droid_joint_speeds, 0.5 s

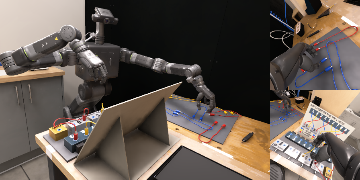R joints 85 72 -51 117 91 -80 40, 434 -269 1089, -5 25 -97, 98 17 0, 27, tips 15 26 124, 24 68 125, 6 68 125, -10 40 66, -21 39 60. L joints 86 15 -66 35 49 -64 31, 749 217 931, 0 0 -100, -98 -18 0, 28, tips 15 -26 124, 24 -68 125, 6 -69 125, -10 -41 67, -21 -39 60. Torso joints 258. Base. Camera 1051 -672 1292, -66 69 -32, 70 71 8

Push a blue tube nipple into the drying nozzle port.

[0.00, 0.00, 0.00, 0.00, 0.00, 0.00, 0.00, 0.72, 0.000, 0.000, 0.000, 0.000, 0.000, 0.000, 0.000, 0.000, 0.000, 0.000, 0.000, 0.000, 0.000, 0.000, 0.000, -0.11, -0.11, -0.03, -0.13, -0.12, 0.13, 0.16, 0.71, 0.000, 0.000, 0.000, 0.000, 0.000, 0.000, 0.000, 0.000, 0.000, 0.000, 0.000, 0.000, 0.000, 0.000, 0.000, 0.000, 0.000, 0.000, 0.000]
